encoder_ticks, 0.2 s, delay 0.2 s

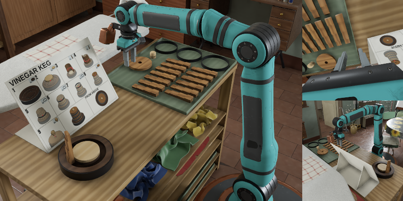R joints 2 6 93 0 81 -4, 720 -19 159, 0 0 -100, -4 100 0, 35. Camera -172 965 938, 49 -63 -60, -79 -62 0
2068,2118,3104,2050,2970,2003,35

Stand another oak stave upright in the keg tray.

2093,2141,3183,2050,2866,1966,35
